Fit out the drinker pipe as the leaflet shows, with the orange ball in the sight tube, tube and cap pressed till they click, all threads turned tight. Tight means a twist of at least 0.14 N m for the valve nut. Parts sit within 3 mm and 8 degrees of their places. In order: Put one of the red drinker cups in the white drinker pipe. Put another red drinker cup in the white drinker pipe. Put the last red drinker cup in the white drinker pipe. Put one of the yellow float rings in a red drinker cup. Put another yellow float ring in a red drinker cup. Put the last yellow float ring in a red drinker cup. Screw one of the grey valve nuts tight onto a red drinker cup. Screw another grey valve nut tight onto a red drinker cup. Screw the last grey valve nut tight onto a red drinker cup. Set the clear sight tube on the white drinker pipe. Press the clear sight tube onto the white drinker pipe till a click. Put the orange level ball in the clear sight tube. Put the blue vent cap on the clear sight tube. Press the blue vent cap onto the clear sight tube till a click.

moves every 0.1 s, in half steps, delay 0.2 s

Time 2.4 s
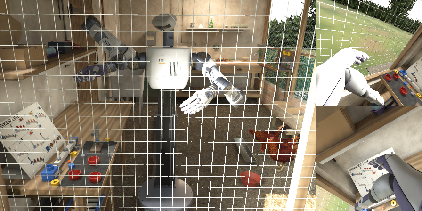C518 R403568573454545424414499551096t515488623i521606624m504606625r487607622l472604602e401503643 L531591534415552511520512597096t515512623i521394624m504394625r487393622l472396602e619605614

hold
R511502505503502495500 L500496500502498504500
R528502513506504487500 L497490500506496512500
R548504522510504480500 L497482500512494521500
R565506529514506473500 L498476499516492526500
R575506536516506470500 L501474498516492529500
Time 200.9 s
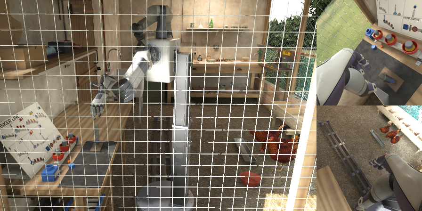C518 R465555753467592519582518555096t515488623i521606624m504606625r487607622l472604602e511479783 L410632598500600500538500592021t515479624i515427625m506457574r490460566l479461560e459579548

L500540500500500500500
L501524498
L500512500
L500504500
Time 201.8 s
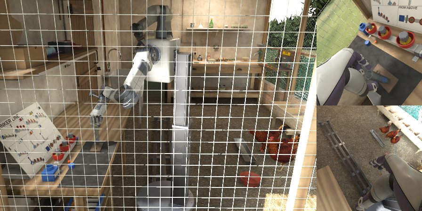C518 R465555753467592519582518555096t515488623i521606624m504606625r487607622l472604602e511479783 L409646598500600500538500592021t515479624i515427625m506457574r490460566l479461560e461586551

Lt500496500i500505500
Lt500496500i500505500
Lt500496500i500505500
Lt500500499i500502500
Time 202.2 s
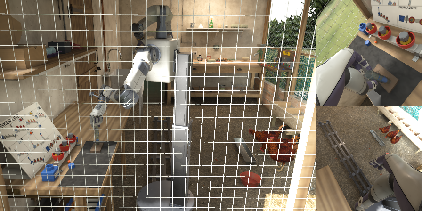C518 R465555753467592520582518555096t515488623i521606624m504606625r487607622l472604602e511479783 L409646598500600500538500592013t515473624i515433626m506457574r490460566l479461560e461586551

Lt501496499i501505499m500500499r500500499l500500499
Lt501491498i501509497m500500497r500500497l501500497
hold
L500486500t501491498i501508498m500500497r500500497l501499497
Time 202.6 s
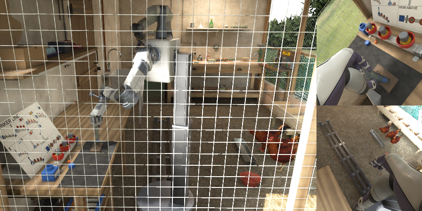C518 R465555753467592520582518555096t515488623i521606624m504606625r487607622l472604602e511479783 L409646598500600500538500592011t515472624i515436626m506457574r490460566l478461560e461586551

L498460499500498500500m500500497r500500497l501500497e489480492
L489448477500492500500m500500497r500500497l500500498
L473452441500482500500m500500497r500500497l500500498
L461462413500476500500
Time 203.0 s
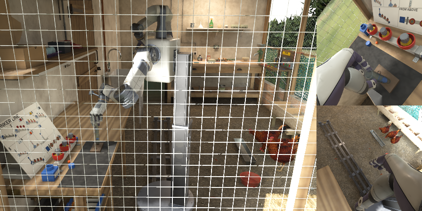C518 R465555753467592520582518555096t515488623i521606624m504606625r487607622l472604602e511479783 L409642598500600500538500593009t515471624i515437625m506456570r490460562l479460556e460584550

L455472404500474500500m500500497r500499497l500499498
L454478403500474500500
L452480402500474500500m500500497l500499498
L453482400498474499500m500500497r499499499e497458490
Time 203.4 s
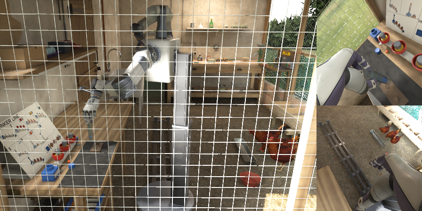C518 R465555753467592519582518555096t515488623i521606624m504606625r487607622l472604602e511479783 L401634582500600500523500597009t515471624i515437625m507456567r491460559l479460554e459570544

L453484400498472499500e496474495
L455488401500472500500m500499499r499499499l500499499e493488500
L453490400499474502500e485494504
L453492400497474500500e481498506
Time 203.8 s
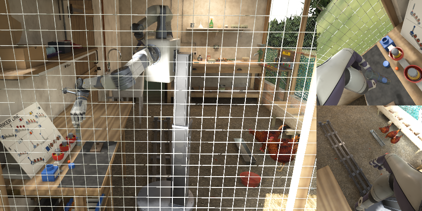C518 R465555753467592519582518555096t515488623i521606624m504606625r487607622l472604602e511479783 L391630560501600500503500600009t515471624i515437626m507456563r490459557l479459552e459561542

L452492399497474500500t500491498r500498499
L452494399499474502500
L453498400499474502500
L456506407497474500500
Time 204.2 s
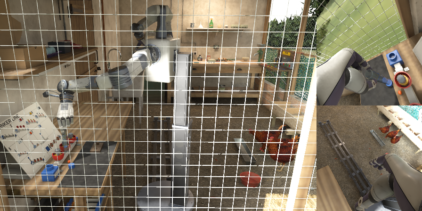C518 R465555753467592519582518555096t515488623i521606624m504606625r487607622l472604602e511479783 L381628538500600500482500598010t515471624i515437626m507455563r490458556l478458551e455561543

L463518422498478499500
L473518449498484499500
L486510478
hold
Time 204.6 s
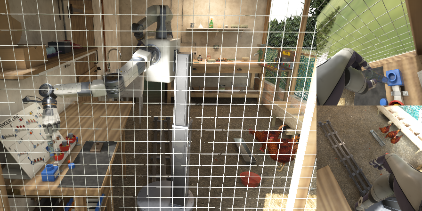C518 R465555753467592519582518555096t515488623i521606624m504606625r487607622l472604602e511479783 L372629518500600501464499593009t514471624i515436626m507455563r490457556l478458551e445572551

hold
hold
hold
L496510499
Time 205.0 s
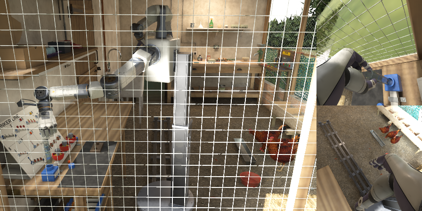C518 R465555753467592519582518555096t515488623i521606624m504606625r487607622l472604602e511479783 L370630515501600500461500592009t514471624i515436626m507455563r490457556l478458551e442574553

L493518500
L494520501
L499516502t502492498
L502516501499500502500
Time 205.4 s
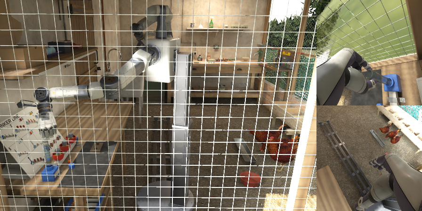C518 R465555753467592520582518555096t515488623i521606624m504606625r487607622l472604602e511479783 L369632515501600500461500592009t514471624i515436626m507455563r490457556l478458551e441575554

L504516501498500503500
L503514502
L502512501499500502500
L500508503
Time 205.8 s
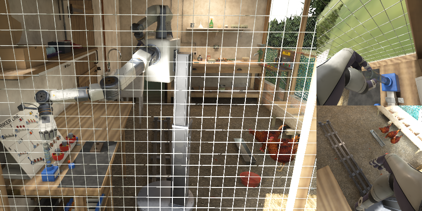C518 R465555753467592519582518555096t515488623i521606624m504606625r487607622l472604602e511479783 L370636516499600499461501592010t515471624i515436626m507455563r490457556l478458551e441576555

hold
hold
hold
Lt500496499i500504499
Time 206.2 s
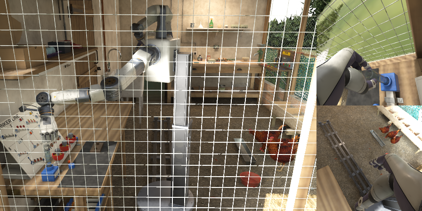C518 R465555753467592519582518555096t515488623i521606624m504606625r487607622l472604602e511479783 L370637516499600499461501592010t515471624i515436626m507455563r490457556l478458551e442577555

Lt499500500i500501500
Lt500502500i500498500
Lt500504500i500496500
Lt500506500i500493500m500500502r500501502l500501501
Lt500504500m500501505r500504504l500500503
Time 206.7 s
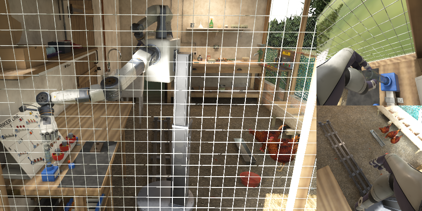C518 R465555753467592519582518555096t515488623i521606624m504606625r487607622l472604602e511479783 L370637516499600499461501592012t515473624i515435626m507455563r490457556l478458551e442577555

Li500497500m500500506r500501505l500501503
Lm500500506r500501503l501502506
L500494500m500500506r500499504
L500482500i500501500m500500502l500500503
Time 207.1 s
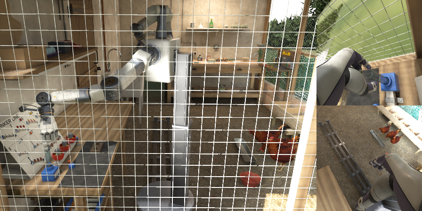C518 R465555753467592520582518555096t515488623i521606624m504606625r487607622l472604602e511479783 L370637516499600499461501592020t515477624i515429626m507456569r490459560l478459554e442577555

L498470499m500500502r500499503l500500502
L498466499501500498500m500500502r500500502
L498472499504500498500
L500486500r500501501
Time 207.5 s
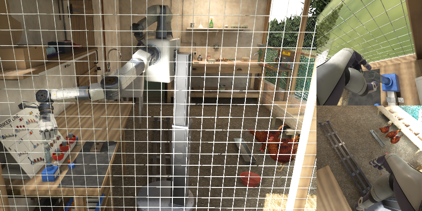C518 R465555753467592520582518555096t515488623i521606624m504606625r487607622l472604602e511479783 L370633516499600499461501592019t515477624i515429626m507456573r490458564l478460559e442576554

Lr500501501
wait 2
Lt500495500i500506500
hold
Lt500495500i500507499
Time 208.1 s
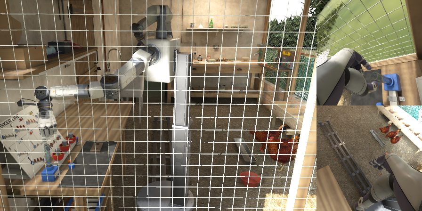C518 R465555753467592520582518555096t515488623i521606624m504606625r487607622l472604602e511479783 L370630516500600500462500592019t515477624i515429626m507456574r490460566l478461559e442574553

Lt500496500i500507500
Lt500496500
Lt500496500i501505500
Lt500496500i501507500
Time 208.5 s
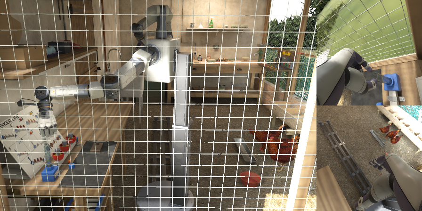C518 R465555753467592520582518555096t515488623i521606624m504606625r487607622l472604602e511479783 L370630516500600500462500592009t515471624i515437626m507456574r490460566l478461559e442574553

Lt500496500i501506500
Lt500496500i501507499
Lt500496500
Lt500495500
